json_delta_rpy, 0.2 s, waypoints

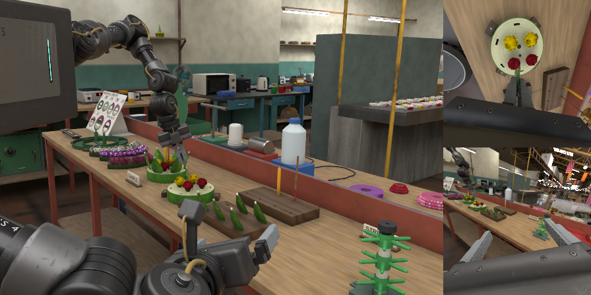R 642 -183 1122, 11 99 -7, 93 -8 35, 110. L 262 582 1025, 26 17 -95, 82 48 31, 6. Camera 771 -731 1397, -26 94 -23, 96 27 1

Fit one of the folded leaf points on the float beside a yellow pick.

{"right": {"position": {"x": -0.3, "y": 0.6, "z": 0.2}, "rotation": {"roll": 0.0, "pitch": 0.0, "yaw": -0.1}}, "left": {"position": {"x": -45.2, "y": 18.1, "z": -4.2}, "rotation": {"roll": -0.7, "pitch": 0.4, "yaw": -5.8}, "grip": 0.06}}
